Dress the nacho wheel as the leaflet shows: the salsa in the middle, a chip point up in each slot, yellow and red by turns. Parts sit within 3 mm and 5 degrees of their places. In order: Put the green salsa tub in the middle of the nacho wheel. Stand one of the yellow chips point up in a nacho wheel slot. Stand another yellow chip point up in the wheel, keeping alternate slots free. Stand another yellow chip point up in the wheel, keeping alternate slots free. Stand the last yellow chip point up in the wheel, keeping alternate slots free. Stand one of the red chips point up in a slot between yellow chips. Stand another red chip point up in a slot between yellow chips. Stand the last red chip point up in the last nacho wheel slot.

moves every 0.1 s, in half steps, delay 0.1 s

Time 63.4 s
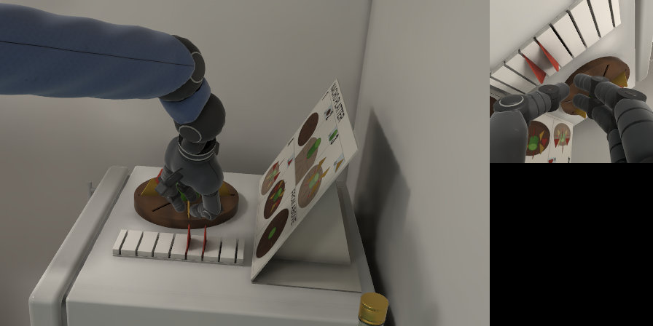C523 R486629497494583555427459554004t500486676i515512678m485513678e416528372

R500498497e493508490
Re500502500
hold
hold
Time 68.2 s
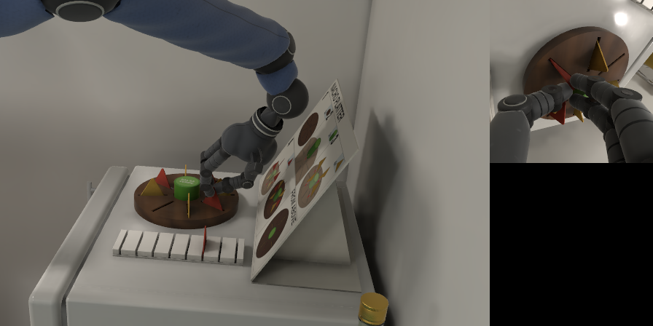C523 R495636534452583528412458477000t500490676i515507678m485508678e452521440

hold
R499496501500500500500
hold
hold
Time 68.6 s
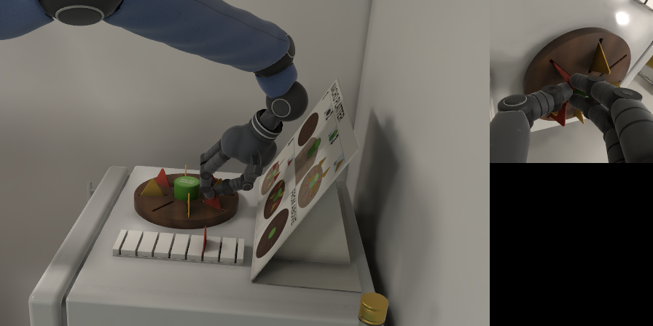C523 R495637534453583529412458476000t500490676i515507678m485508678e452522439

R499500501i500499500
hold
Rt500499500i500501500m500501500
R497494503t500497500i500502500m500503500
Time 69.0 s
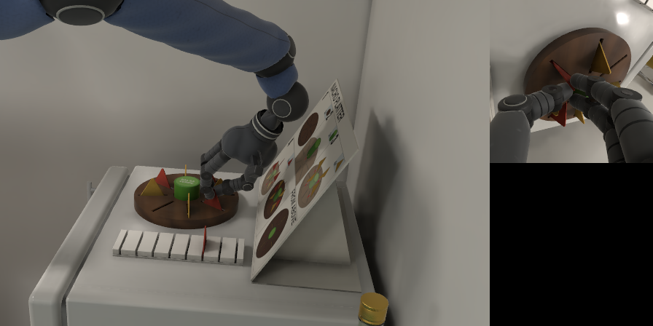C523 R495637534452583529412458477000t500490676i515508678m485508678e452522439

R497478503t500496500i500504500m500504500
R497462500500502500500t500499500i500501500m500501500
R496458484500514500500t500499500i500503500m500502500
R495466464500526500500
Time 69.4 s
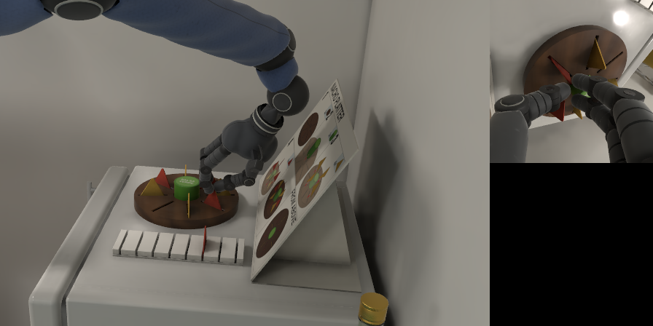C523 R495633534453583529412458477001t500487676i515510678m485511678e451520438

R496478445501536499500e470518387
R495488435503544500500t500499500e462530372
R493494430501546501500
R495500429500548500500
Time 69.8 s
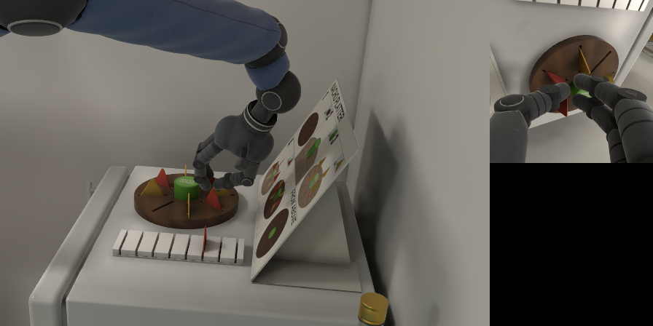C523 R495628523462583541409458500003t500487676i515512678m485512678e444523414

R496502430501548499500
R493502430501548499500
R493502430501548499500
R493504433501548499500e432538405
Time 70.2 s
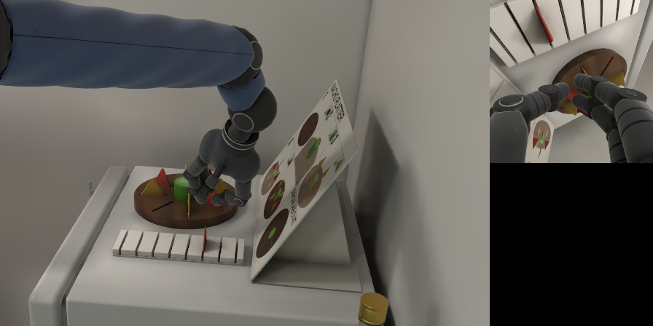C523 R494629508480583552415459533003t500486676i515512678m485512678e432533387

R494504449503540500500
R496500466503530500500
R498500483500518500500
hold
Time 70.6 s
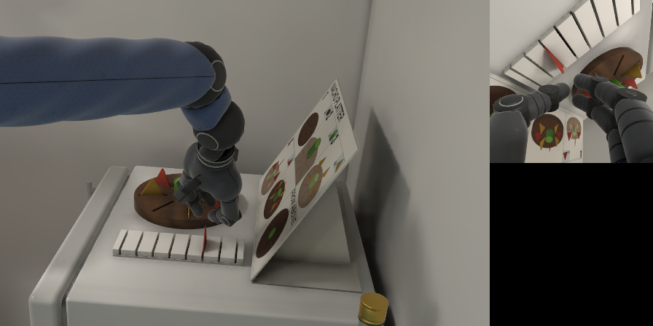C523 R494630496496582557429458556003t500486676i515512678m485512678e419539370

hold
R497510503
R496522501
R499522501
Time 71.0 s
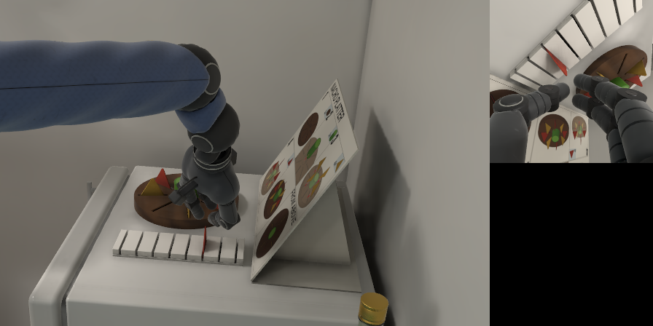C523 R494631495498583556430458558003t500486676i515512678m485512678e418540369

R499516501
R497514503
R497512503t500503500i500496500m500496500
R499508501i500495500
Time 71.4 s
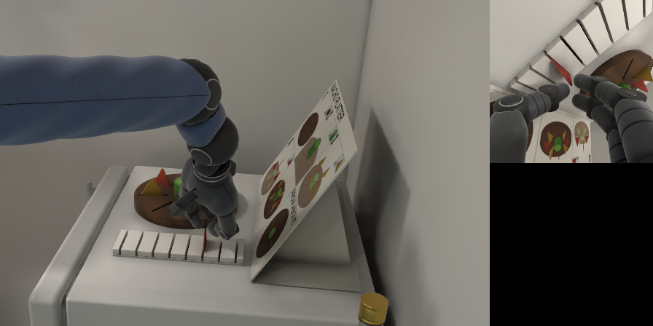C523 R494636495498582557430458558003t500486676i515512678m485512678e419543369

R499504501t500504500i500495500m500496500
R497502503t500504501m500497500
Rt500501500m500499500
Ri500499499
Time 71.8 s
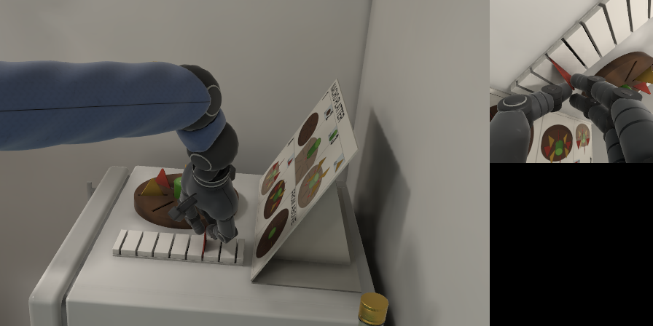C523 R494638495498582556430458558000t500490676i515508678m485508678e419544369

Rt500501499i500497499m500498500
hold
hold
R499482501
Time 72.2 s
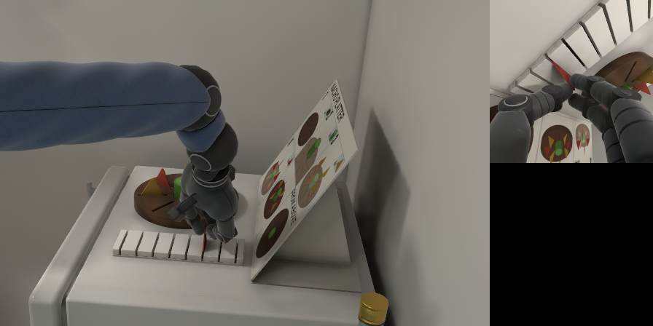C523 R494638495498582556430458558000t500490676i515507678m485506678e419544369

R497466503e496482501
R494452508500504500500
R486448518500508500500
R471452540500518500500
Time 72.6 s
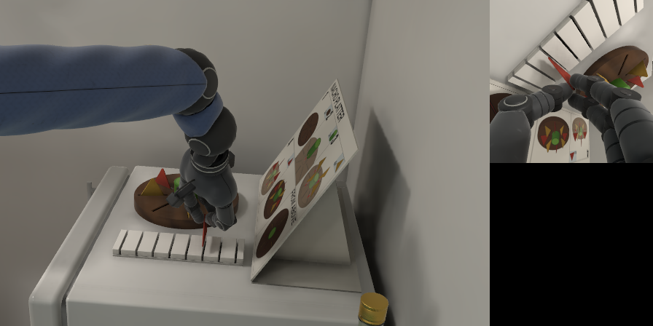C523 R493629496500582557432458560000t500490676i515507678m485506678e417540368

R455458563499528501500
R444470575500532503500e504494504
R439480582501532501500e511492512
R438492583501532501500
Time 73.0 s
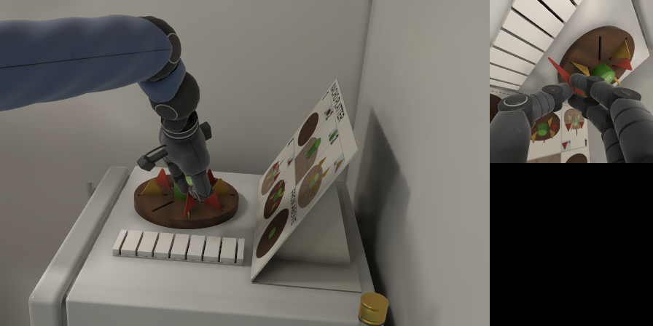C523 R484623509510583555446458573000t500490676i515507678m485506678e418538369

R441502584501534501500
R448518571501534501500
R456532559501532501500e536506540
R471536537500526500500
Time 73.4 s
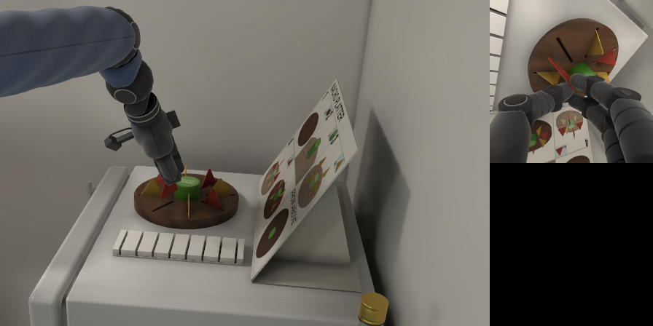C523 R472625525523583552466457584000t500490676i515507678m485506678e424537376

R486528518500520500500
R493514504500510500500
R496504501
hold
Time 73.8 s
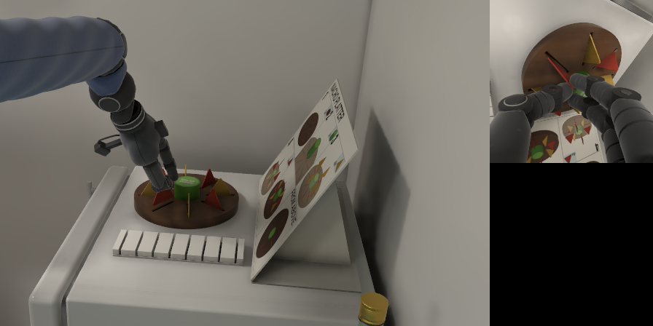C523 R470631528529583549477457587000t500490676i515507678m485506678e429538382

R498498504500500500500
hold
R499504501501500501500
R500510500
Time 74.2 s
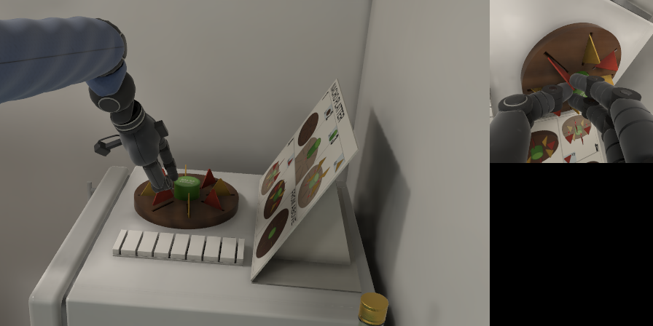C523 R470631529528583549477457587000t500490676i515507678m485506678e430538382

R500512500501500501500
R500512503
R497512503
R497512503
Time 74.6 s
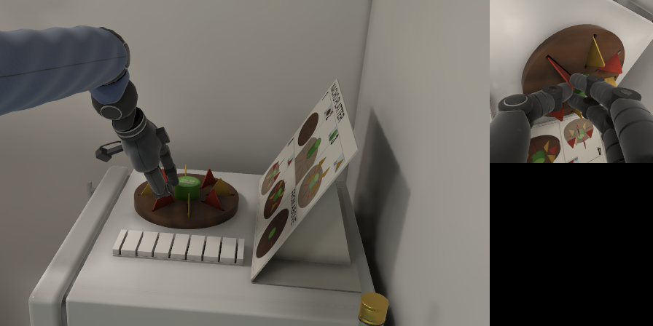C523 R470635529528582549478455587000t500490676i515507678m485506678e430542382

R497510503
R497508503
R499504501
hold
